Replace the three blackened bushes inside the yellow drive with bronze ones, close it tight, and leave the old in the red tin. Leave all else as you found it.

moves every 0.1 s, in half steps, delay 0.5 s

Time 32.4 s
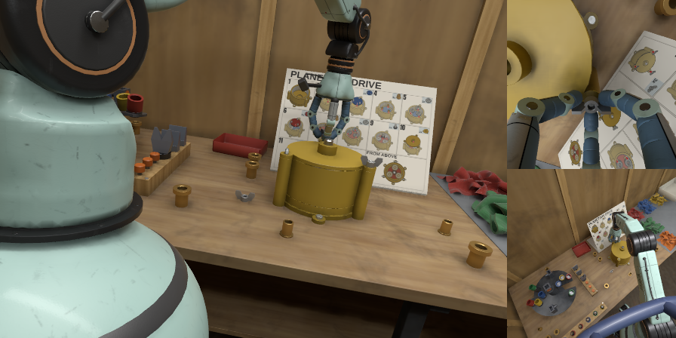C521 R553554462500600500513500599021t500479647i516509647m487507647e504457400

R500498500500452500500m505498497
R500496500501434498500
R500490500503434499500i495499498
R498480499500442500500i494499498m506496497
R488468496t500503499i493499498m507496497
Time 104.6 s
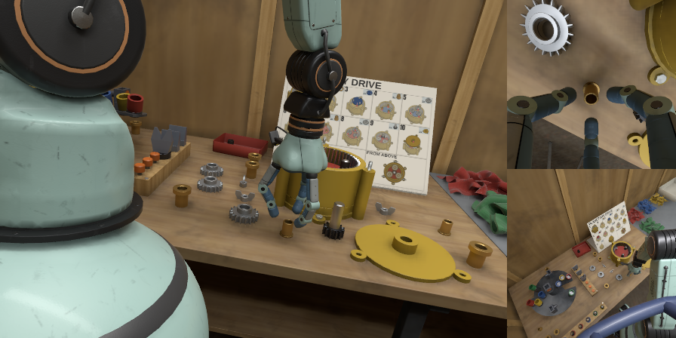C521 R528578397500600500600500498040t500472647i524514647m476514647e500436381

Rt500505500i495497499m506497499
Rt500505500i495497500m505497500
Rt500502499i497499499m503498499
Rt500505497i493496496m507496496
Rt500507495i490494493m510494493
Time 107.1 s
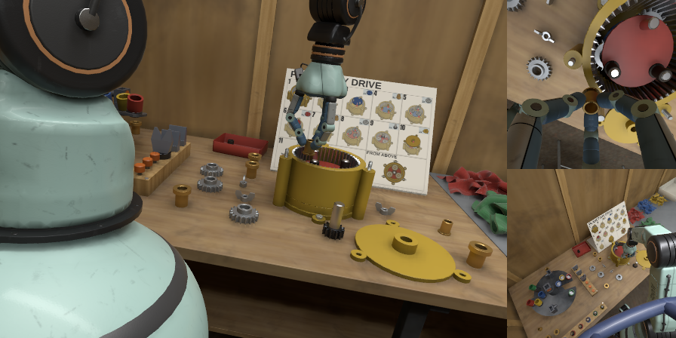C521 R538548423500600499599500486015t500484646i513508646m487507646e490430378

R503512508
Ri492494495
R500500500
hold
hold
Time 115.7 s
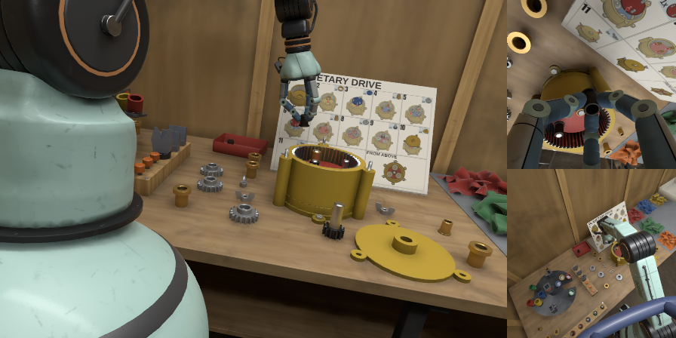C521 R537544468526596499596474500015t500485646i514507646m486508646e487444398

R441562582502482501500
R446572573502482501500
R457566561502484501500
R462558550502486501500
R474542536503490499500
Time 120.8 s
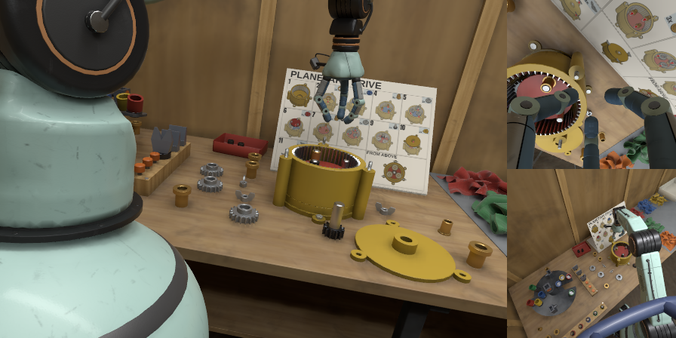C521 R561543460511599502598488513036t500474647i523513646m478513646e501450397

R592548419500508504500t500499500i501501500m499501500
R592548419500508504500t500499500
R591548421500508504500i501500500
R582544430500506504500
R569538441500506504500t500499500i501500500m499500500
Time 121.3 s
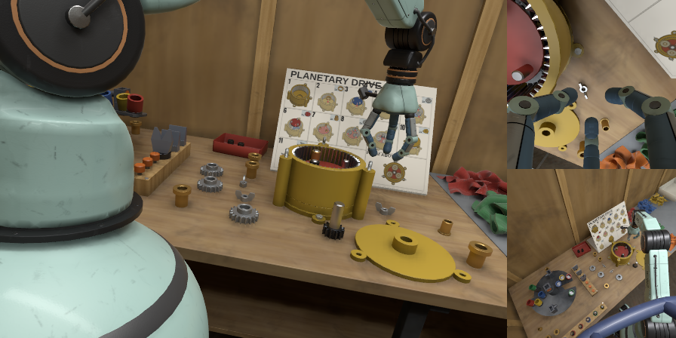C521 R586556439506600500600494506038t500473647i523514646m476514646e517459391

R549526458
R529514475500502500500
R513506489
hold
hold
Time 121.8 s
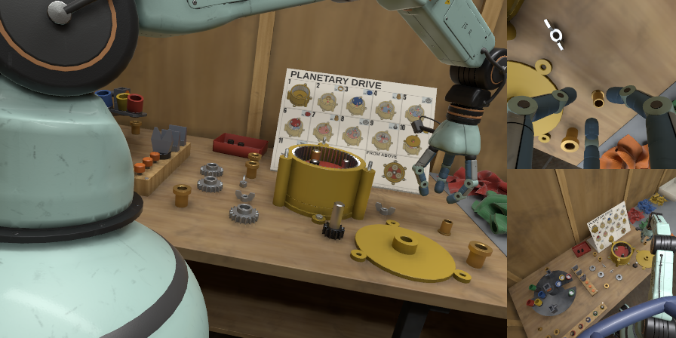C521 R609568418501600500600499499041t500472647i525514647m476515646e534476382

hold
R499508502
R498520504
R497538505
R498546504t500505500i496498500m504498500
R499540502
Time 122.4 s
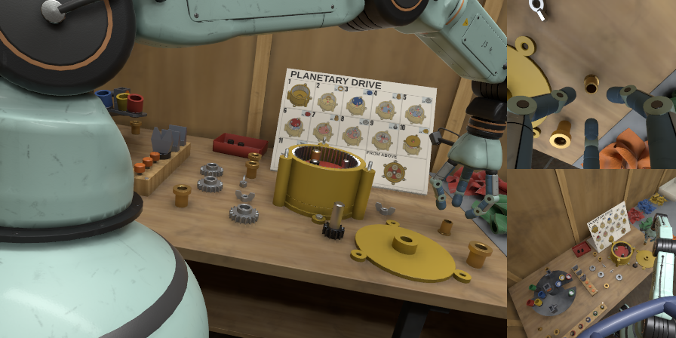C521 R615571413500600500600500497042t500471647i525514647m475514646e539485378

R500526500t500505500i496498500m504498500
R500512500t500505500i496498500m504498500
Rt500505500i496498500m504498500
R500500500t500505500i496498500m504498500
Rt500505500i496497500m504498500
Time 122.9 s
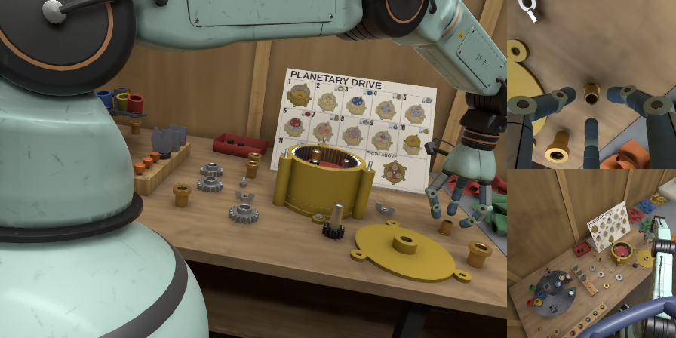C521 R615578414500600500600500498041t500472647i525514647m475514646e540489379

Rt500505500i496497500m504497500
Rt500505500i496497500m504497500
Rt500505500i495498500m504497500
Rt500501500i499500500m504498500
Rt500503498i495498498m504498498
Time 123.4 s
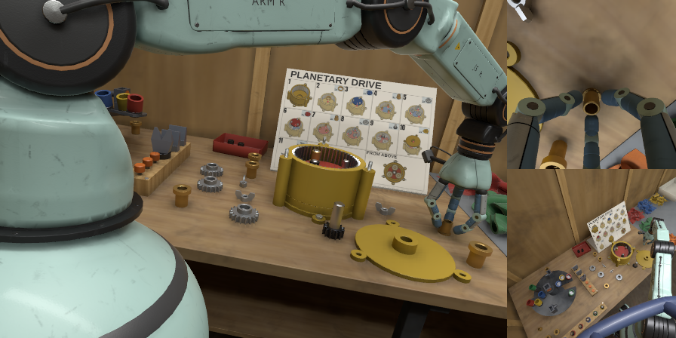C521 R615581414500600500600500498026t500480647i518511647m481511646e540492379

Rt500506496i492494495m508496495
Rt500509496i489493494m510495494
Rt500508496m509495495
R500498500i490494495
R500486500t500507497
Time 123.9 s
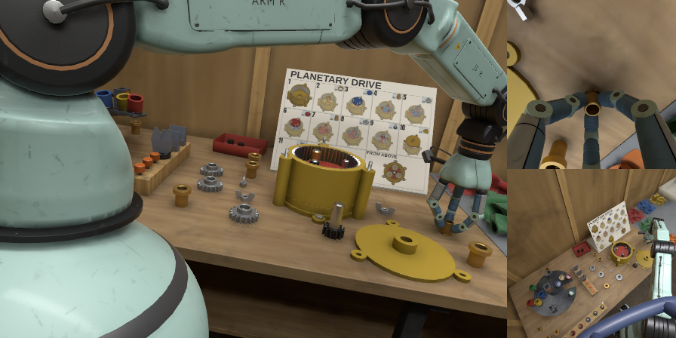C521 R615581414500600500600500498017t500485647i515509648m485508647e540491379

R496472503
R477454510500502500500
R454440519500506500500
R429426528500508500500
R412426535499508502500
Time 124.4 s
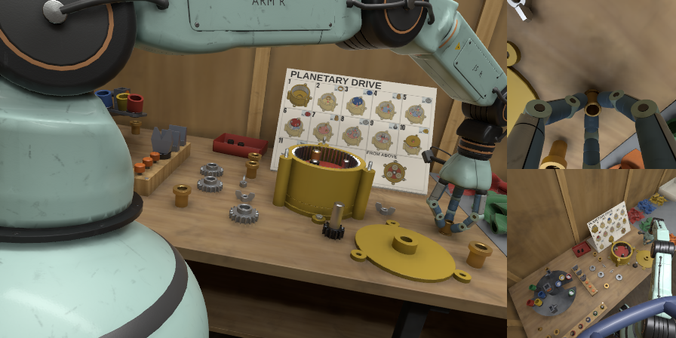C521 R615581414500600500600500498015t500486646i514508647m486508646e540491379

R405426538499508502500
R405428538499510502500
R406428537499510502500
R409432536499508502500
R417452533499508502500
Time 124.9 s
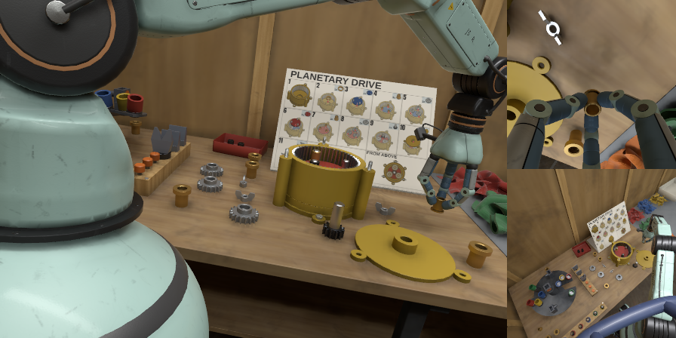C521 R605568418501600500600499494015t500486646i514508647m486508646e534474381

R428476530499506502500
R428502530499506502500
R428520530499506502500
R450528521500504500500
R475524509
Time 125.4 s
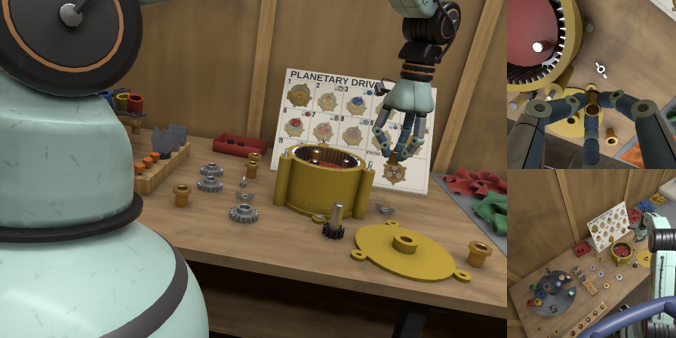C521 R580549428501600500599499486015t500486646i514508647m486508646e515450384

R490516502
hold
hold
hold
R502502501
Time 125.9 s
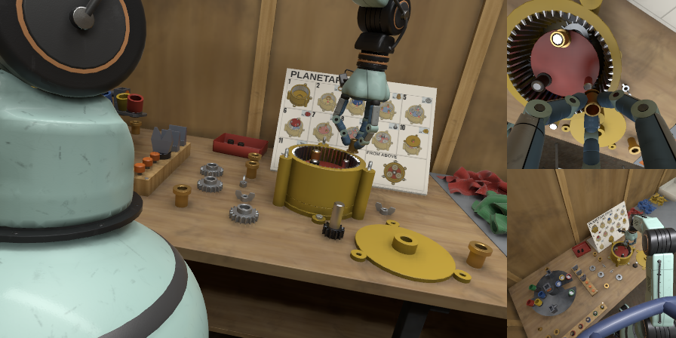C521 R562550435501600500598499481015t500486646i514508647m486508646e505444387

R502506501i491493495
R501508503
R501508503
R500510500
R500512500
R500510500
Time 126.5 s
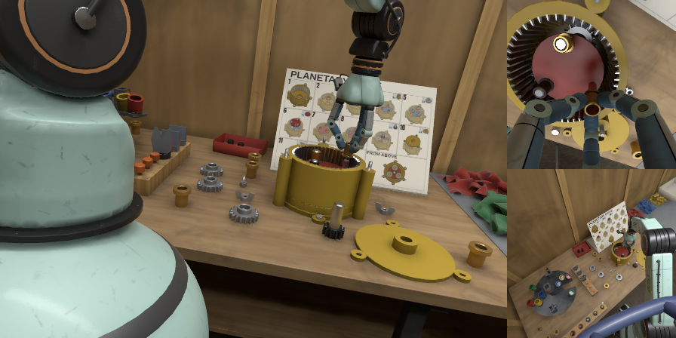C521 R561552435500600500598500481015t500486646i514508647m486508646e505444387

R500510500
R500512500
R500512500
R500510500
R500510500
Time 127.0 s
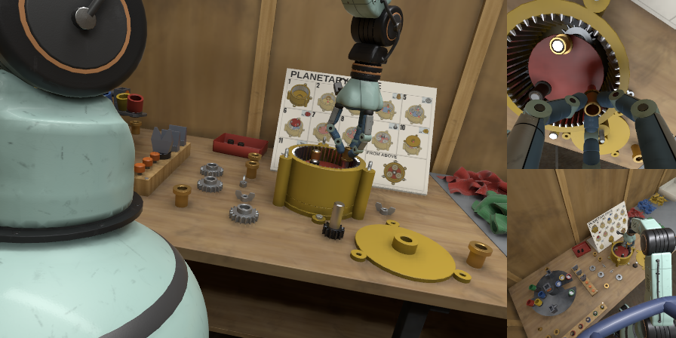C521 R561555436500600500598500481015t500486647i514507647m486508646e506445388

R500510500
R499510502
R499510502
R500510500
R500508500
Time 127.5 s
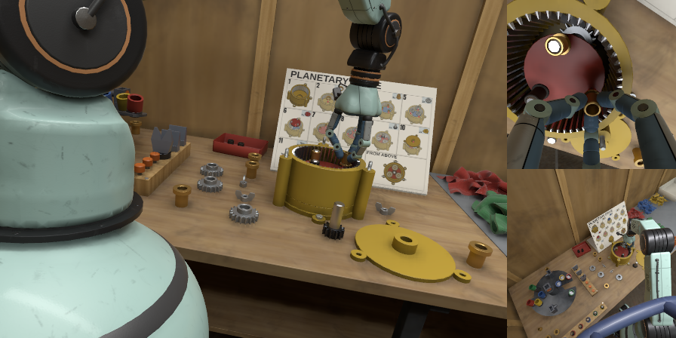C521 R561557436500600500598500481015t500486647i514507647m486508646e507447389

hold
hold
hold
Rt500504498i495497497m504498498
Rt500501500i499500500m501500500
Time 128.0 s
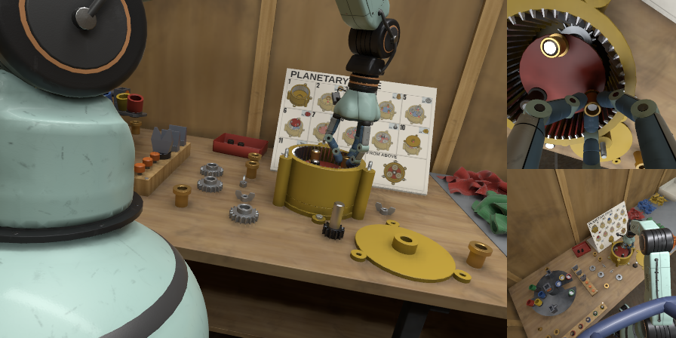C521 R561560436500600500598500481015t500486647i514507647m486508646e507448390

R500502500t500498500i502501500m498501500
Rt500496500i504502500m497502500
Rt500492500i506504500m494504500
Rt500493500i506505500m493504500
Ri506505501m492505501
Ri506505501m492505501
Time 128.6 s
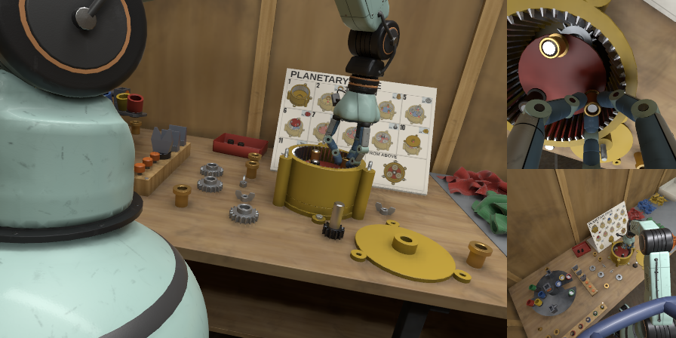C521 R561561436500600500598500481016t500485647i515508647m485508646e507448390

Ri506505502m493506502
Ri506505502
Ri506506502m495506502
Ri507506502m495507502
hold
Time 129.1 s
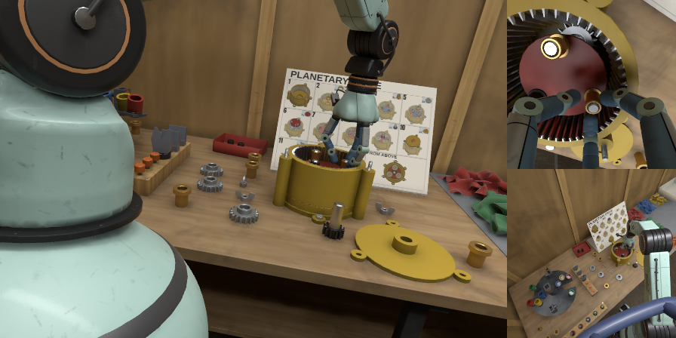C521 R560560436501600500598499481027t500477647i518510645m480510645e507448390

R504498500m495507503
R504488500i507506503
R501474498499500502500i507506502m495507502
R495458497498500504500m497506501
R477456492492500507500t500499500i501501500m499504500
R451470486484500514500i496497499m504497499
R440484482479498518500t500498500i496496499m504495499
R438490481479498518500
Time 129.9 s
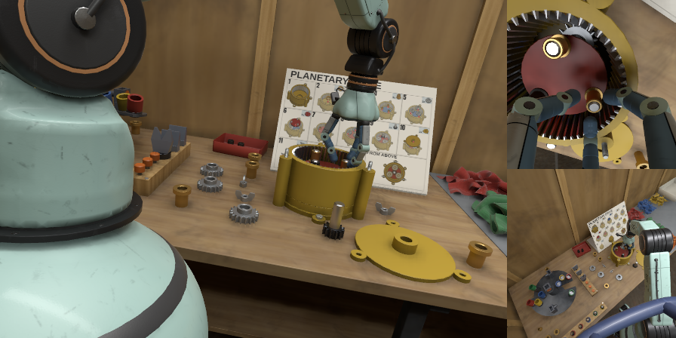C521 R560559436501600500598499481035t500477647i522513647m476512647e507447389

R449494485483500516500
R465498489487500511500
R483500493494500508500
hold
hold
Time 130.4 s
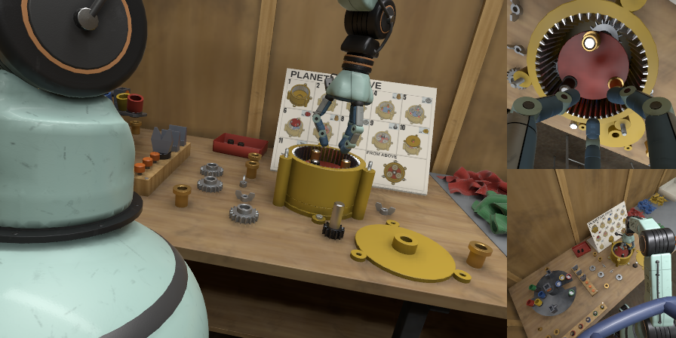C521 R551551432492599490598506481038t500476647i524514647m476515647e503444389

R500500500
hold
R500506500500498500500
R500516500500496500500
R501532498500496500500
